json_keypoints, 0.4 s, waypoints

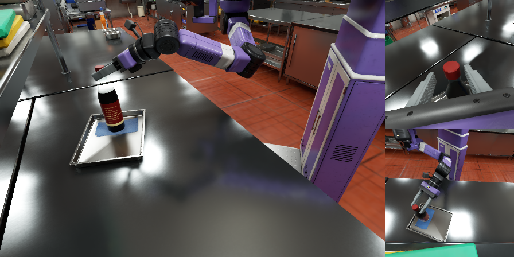R 638 629 828, 89 16 -42, 18 -98 0, 61. Camera 108 1204 1083, 29 -77 -57, -95 -32 -4
{"arm": {"points": [530.7, 609.5, 878.8, 630.4, 668.7, 828.1, 644.8, 589.4, 827.9]}}

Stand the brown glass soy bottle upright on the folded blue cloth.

{"arm": {"points": [479.5, 600.0, 895.4, 579.5, 658.9, 844.9, 593.7, 579.6, 844.9]}}
